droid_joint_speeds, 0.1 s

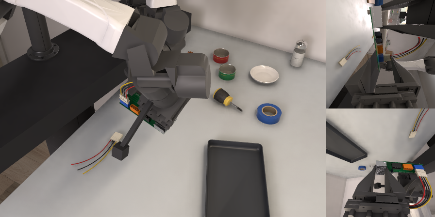R joints 24 32 82 57 55 -59, 417 -64 144, -12 58 -81, -99 2 16, 25. L joints 36 20 145 -50 32 -101, 326 -47 152, -11 -97 -22, 15 -24 96, 56. Camera 754 -518 700, -44 59 -67, 80 60 0

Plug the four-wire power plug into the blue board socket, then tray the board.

[0.00, 0.00, 0.00, 0.00, 0.00, 0.00, 0.80, 0.15, 0.11, 0.00, -0.32, 0.23, 0.22, 0.40]
